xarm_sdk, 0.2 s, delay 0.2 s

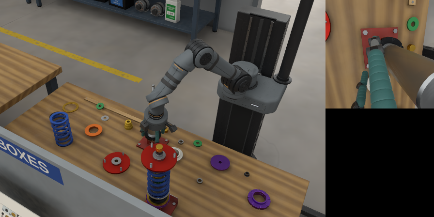R 493 -245 71, -19 -16 -97, -73 -64 25, 92. Base. Camera 1413 295 1159, -67 -36 -65, -49 87 2
arm.set_servo_cartesian([493.2, -245.0, 70.6, 165.7, 0.4, -49.0])
arm.set_gripper_position(608)
base.move(0.0, 0.0, 0.0)

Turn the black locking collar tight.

arm.set_servo_cartesian([501.0, -263.8, 69.6, 166.7, 0.1, -93.4])
arm.set_gripper_position(591)
base.move(0.0, -0.2, 0.0)
